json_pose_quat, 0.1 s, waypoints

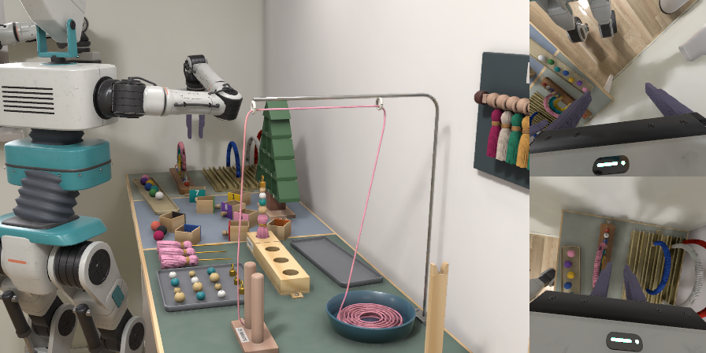R 570 -171 167, 22 15 -96, 57 -82 0, 28. L 420 180 289, 0 0 -100, 0 100 0, 128. Base. Camera -1427 -1182 548, 91 34 -23, 35 -94 0
{"right": {"position": [0.570, -0.171, 0.167], "rotation": [0.040, -0.945, -0.299, -0.130], "gripper": 0.028}, "left": {"position": [0.420, 0.180, 0.289], "rotation": [0.000, 0.000, 1.000, 0.000], "gripper": 0.128}, "base": [0.000, 0.000, 0.000]}

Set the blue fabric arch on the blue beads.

{"right": {"position": [0.623, -0.226, 0.167], "rotation": [0.041, -0.945, -0.296, -0.132]}, "left": {"position": [0.420, 0.181, 0.289]}, "base": [0.001, 0.000, 0.000]}
